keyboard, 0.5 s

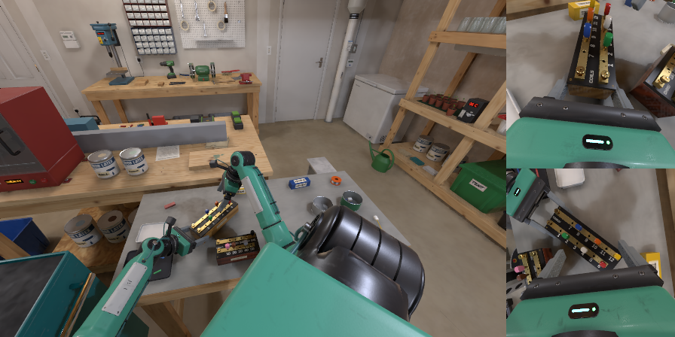R -136 600 582, -48 88 -7, -15 0 99, 104. L -220 699 482, 53 50 69, 79 1 -61, 75. Camera 727, 0 61 80, 100 0 0

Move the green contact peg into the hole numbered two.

R> d21 f23 w34 q20 z6 L> x20
